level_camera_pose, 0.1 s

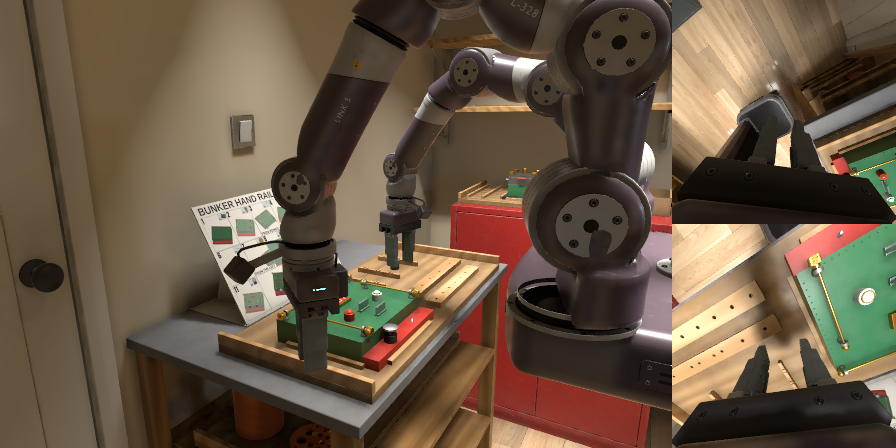R 145 371 1123, 0 100 -1, -77 -1 -64, 44. L -39 314 569, 0 100 0, -30 0 96, 22. Base. Camera 494, -1 24 97, 100 3 0
R536593531500600499423499436044 L490579392500600500470500596022 B500500500

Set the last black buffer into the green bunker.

R538592542500600500422500438044
